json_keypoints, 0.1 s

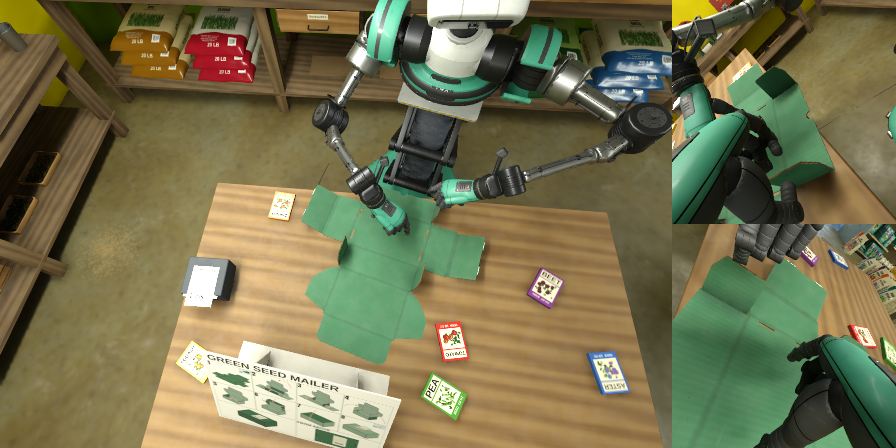R 535 -16 826, 0 -1 -100, 17 99 -1, 71, tips 16 -12 123, 16 106 124, 6 43 74, -10 40 66, -21 39 60. L 422 116 866, 1 -7 -100, -10 99 -7, 18, tips 17 -24 106, 17 -70 108, 6 -43 74, -10 -40 66, -21 -39 60. Base. Camera 975 15 1778, -36 -18 -91, -37 93 -4
{"right": {"points": [535.4, -14.7, 945.7, 527.3, -60.8, 826.1, 542.8, 29.3, 825.2], "thumb": [15.6, -12.0, 123.1], "index": [15.7, 105.6, 123.6], "middle": [6.1, 43.4, 74.4], "ring": [-9.6, 40.2, 66.2], "little": [-20.7, 38.7, 59.7]}, "left": {"points": [421.1, 124.4, 985.3, 420.4, 134.9, 864.3, 424.3, 97.4, 866.9], "thumb": [17.0, -23.9, 106.3], "index": [16.8, -70.0, 108.2], "middle": [6.5, -43.3, 74.1], "ring": [-9.6, -40.3, 65.6], "little": [-21.3, -39.2, 59.9]}, "base": [0.0, 0.0, 0.000]}

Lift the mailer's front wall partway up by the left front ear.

{"right": {"points": [536.3, -20.3, 933.8, 528.3, -66.3, 814.2, 543.4, 23.5, 813.3], "thumb": [15.8, -11.5, 123.4], "index": [15.6, 105.0, 123.9], "middle": [6.0, 43.4, 73.8], "ring": [-9.6, 40.2, 65.9], "little": [-21.3, 38.6, 59.7]}, "left": {"points": [420.5, 123.2, 978.9, 419.9, 133.7, 857.9, 423.8, 96.2, 860.5], "thumb": [16.9, -23.8, 106.2], "index": [16.7, -70.0, 108.2], "middle": [6.5, -43.3, 74.0], "ring": [-9.7, -40.4, 65.7], "little": [-21.1, -39.1, 60.0]}, "base": [0.0, 0.1, 0.000]}
